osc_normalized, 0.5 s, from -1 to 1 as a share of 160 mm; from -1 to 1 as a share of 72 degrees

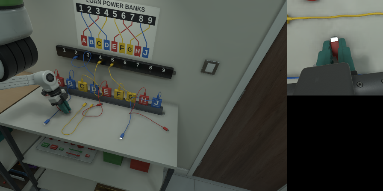R 664 139 879, 5 -36 -93, -99 -11 -1, 15. Base. Camera 53 -379 1549, 81 10 -58, 21 -97 13

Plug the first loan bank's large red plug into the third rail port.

[-0.003, 0.027, 0.000, 0.007, 0.005, -0.001, 0.45, 0.000, 0.000, 0.000]
